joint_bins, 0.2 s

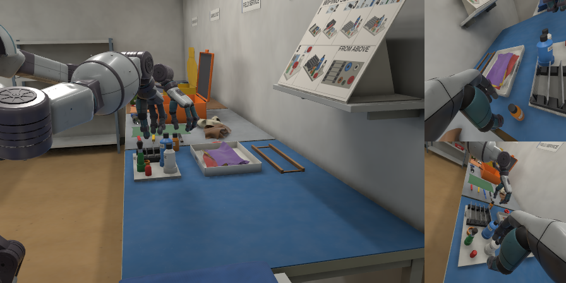R joints 99 38 -71 112 77 -64 3, 661 31 174, -1 1 -100, 39 92 1, 44, tips 21 26 153, 30 90 154, 5 90 154. L joints 77 65 -48 93 85 -59 -18, 764 424 103, -1 0 -100, -81 59 1, 44, tips 21 -26 153, 30 -90 155, 6 -90 155. Torso joints 419. Base. Camera 765 -1241 455, 7 97 -25, 100 -8 -2

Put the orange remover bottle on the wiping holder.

129 129 131 113 137 128 110 94 128 128 128 128 128 128 128 128 128 127 127 128 128 127 129 128 94 128 128 128 128 128 128 128 128 128 128 128 128 128
